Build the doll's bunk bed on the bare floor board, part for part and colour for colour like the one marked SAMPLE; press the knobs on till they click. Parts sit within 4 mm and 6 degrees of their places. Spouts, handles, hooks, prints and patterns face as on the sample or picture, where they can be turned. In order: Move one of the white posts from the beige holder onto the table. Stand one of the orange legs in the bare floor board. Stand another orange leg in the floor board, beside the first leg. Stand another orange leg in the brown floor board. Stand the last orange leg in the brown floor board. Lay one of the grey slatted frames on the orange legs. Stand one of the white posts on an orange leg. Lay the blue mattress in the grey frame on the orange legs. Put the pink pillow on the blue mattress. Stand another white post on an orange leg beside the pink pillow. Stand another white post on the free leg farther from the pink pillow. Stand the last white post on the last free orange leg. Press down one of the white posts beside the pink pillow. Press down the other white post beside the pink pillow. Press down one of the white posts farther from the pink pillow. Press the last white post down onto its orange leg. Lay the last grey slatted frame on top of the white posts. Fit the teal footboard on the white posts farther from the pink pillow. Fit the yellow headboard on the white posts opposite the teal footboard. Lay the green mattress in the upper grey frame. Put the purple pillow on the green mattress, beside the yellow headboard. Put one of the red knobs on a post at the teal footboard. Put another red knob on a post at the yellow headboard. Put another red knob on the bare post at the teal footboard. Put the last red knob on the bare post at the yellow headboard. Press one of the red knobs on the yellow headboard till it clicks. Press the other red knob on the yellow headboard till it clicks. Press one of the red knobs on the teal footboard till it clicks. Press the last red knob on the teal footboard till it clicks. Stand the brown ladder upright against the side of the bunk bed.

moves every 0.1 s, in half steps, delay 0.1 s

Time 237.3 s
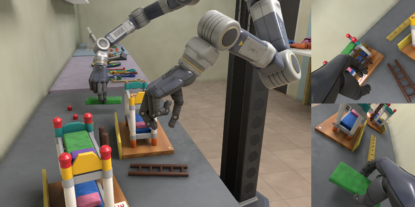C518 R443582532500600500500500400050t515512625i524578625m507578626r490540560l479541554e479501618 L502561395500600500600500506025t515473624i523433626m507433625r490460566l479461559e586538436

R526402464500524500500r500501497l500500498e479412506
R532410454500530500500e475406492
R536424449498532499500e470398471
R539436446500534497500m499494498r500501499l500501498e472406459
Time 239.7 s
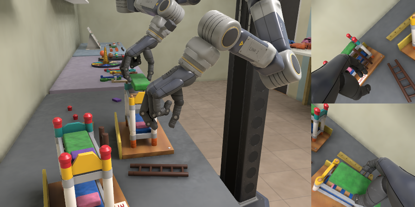C518 R485553469500600500402500480050t515512625i524578625m506578625r490542556l478542551e471487541 L502561395500600500600500506025t515473624i523433626m507433625r490460566l479461559e586538436

R502530501
hold
R500500503
R500498503
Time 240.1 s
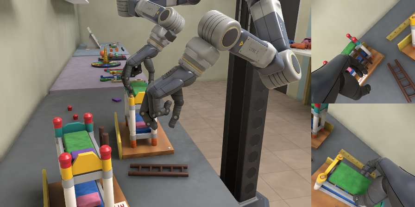C518 R485558469500600500402500481050t515512625i524578625m506578625r490542556l478542551e472490540 L502561395500600500600500506025t515473624i523433626m507433625r490460566l479461559e586538437

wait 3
R502498504
hold
hold
L502498501
R500502503497502503500 L505498494500498500500
R500504503496504505500 L511498481500496500500
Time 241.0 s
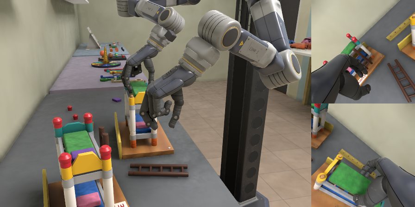C518 R485558469499600500402499481050t515512625i524578625m506578625r490542556l478542551e472491540 L503561394500600500600500507025t515473624i523433626m507433625r490460566l479461559e586538436

R502510504 L520498465500494500500
R502514504 L526498451500492500500
R500516503 L530498444498490499500
R500516503t500510499i500495499m500495499r500501500 L529498445498490499500
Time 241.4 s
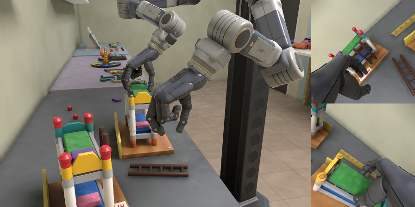C518 R485561470498600499402498483050t515512625i524578625m506578625r490542556l478542551e472492540 L507561386500600500599500512025t515473624i523433626m507433625r490460566l479461559e586537435

Rt500503500i500498500m500498500 L523498459500492500500
R500502503t500499500i500501500m500501500r500499500 L514498475500496500500
Rt500498500i500502500m500502500r500499500 L508498488
Rt500497500i500504500m500504500
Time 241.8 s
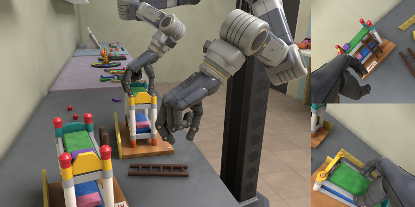C518 R485563469498600499402498483054t515511625i524579625m506579626r490542556l478542551e473493540 L511561377500600500599500516025t515473624i523433626m507433625r490460566l479461559e587534431

Rt500496500i500505500m500504500
R503496503i500506500m500506500r500500503l500499503
R503480503t500498500r500499504
R502460504r500499508l501498506
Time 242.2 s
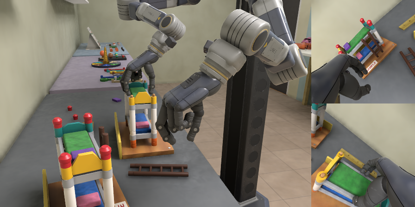C518 R485561470498600499402498483063t514507625i524585625m506585626r490541559l478541553e473493540 L511561377500600500599500516025t515473624i523433626m507433625r490460566l479461559e587534431

R495440515500504500500l501499503e488468511
R492432528500506500500t501504500i500497500m500497500r500500506l501499506e484462518
R485448551500512500500t501503500i500498500m500498500r500500502l500500503e481472531
R478474571500518500500t501508500i500496500m500496499r500500499l500500501e478492547
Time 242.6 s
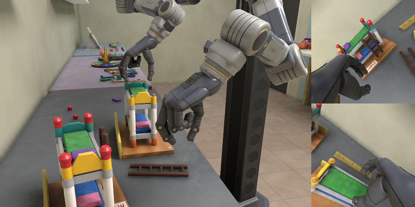C518 R483549475498600499401498488060t515509625i524584625m506584626r490541566l479539559e469486545 L511561377500600500599500516025t515473624i523433626m507433625r490460566l479461559e587534432

R474502588500522500500t500501500i500499500m500499500r500500501l500500501e476506561
R470522599500526500500t500504500i500497500m500497500r500499500l501500500e478514568
R469532603501526498500t500499500i500499500m500499500r500500501l500500501e480518578
R469532603501526498500i499500500e485520582
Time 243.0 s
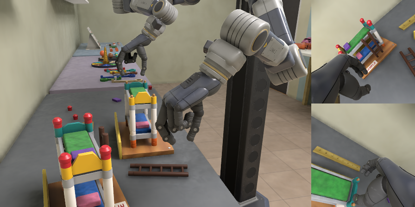C518 R476552495498600499400498506054t515513625i524581625m506582625r490540566l479539559e464489560 L511561377500600500599500516025t515473624i523433626m507433625r490460566l479461559e587534431

R469532603500526500500i500501500m500501500l500500501e490516582
R469534603500526500500e495514585
R468532602501526498500e500510585
R470532601501526498500e506512587
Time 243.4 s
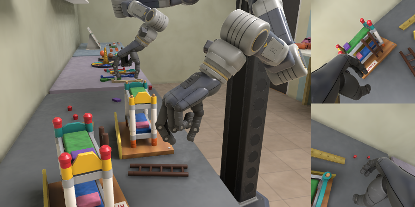C518 R469559517499600499403499525056t515512625i524582625m506582625r490540566l479539560e463492579 L511561377500600500599500516025t515473624i523433626m507433625r490460566l479461559e587534431

R470532601500526500500e511506589
R469532603500526500500e516502591
R468532602501526498500e522500585
R468532602501526498500e527498582
